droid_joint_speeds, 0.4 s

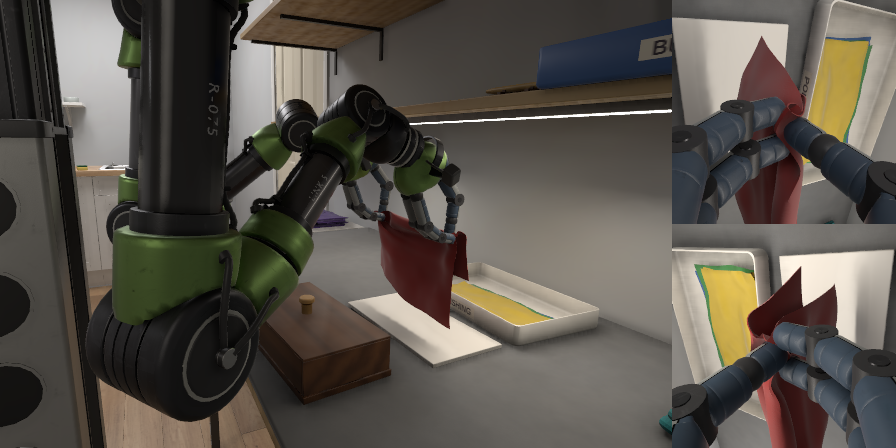R joints -33 -15 143 -33 -68 -153, 444 -96 1006, 47 0 -88, -88 0 -47, 0, tips 0 -7 146, 12 3 146, -12 3 148. L joints -31 -15 144 -31 -67 -154, 445 102 1006, 47 0 -88, 88 -1 47, 0, tips 0 9 145, 12 -8 147, -12 -3 146. Torso joints 617. Base. Camera 6 -589 1147, 44 88 -20, 90 -45 1

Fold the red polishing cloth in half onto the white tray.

[-0.03, 0.01, -0.01, -0.03, -0.02, 0.01, 1.00, 0.000, 0.000, 0.000, 0.000, 0.000, 0.000, 0.000, 0.000, 0.000, 0.03, -0.02, 0.01, 0.03, 0.02, -0.01, 1.00, 0.000, 0.000, 0.000, 0.000, 0.000, 0.000, 0.000, 0.000, 0.000, 0.000, -0.003, 0.107, 0.002]
